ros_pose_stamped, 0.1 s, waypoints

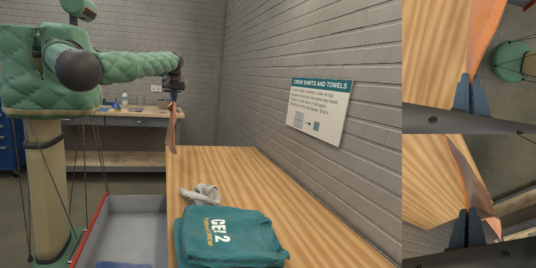R 595 -214 1250, 6 49 -87, -97 23 6, 3. L 598 183 1183, 0 -35 -94, -100 0 0, 3. Base. Camera 542 -1461 1387, 16 96 -24, 99 -14 7
right_pose: {position: {x: 0.5952, y: -0.2144, z: 1.2497}, orientation: {x: -0.593, y: 0.764, z: 0.182, w: 0.180}}
right_gripper: {position: 0.0025}
left_pose: {position: {x: 0.5983, y: 0.1830, z: 1.1834}, orientation: {x: 0.696, y: -0.696, z: 0.124, w: 0.125}}
left_gripper: {position: 0.0028}
base: {forward: 0.0000, left: 0.0000, turn_left: 0.000}

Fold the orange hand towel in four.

right_pose: {position: {x: 0.5893, y: -0.2144, z: 1.2389}, orientation: {x: -0.615, y: 0.746, z: 0.182, w: 0.181}}
right_gripper: {position: 0.0022}
left_pose: {position: {x: 0.5918, y: 0.1854, z: 1.1851}, orientation: {x: 0.698, y: -0.700, z: 0.106, w: 0.106}}
left_gripper: {position: 0.0006}
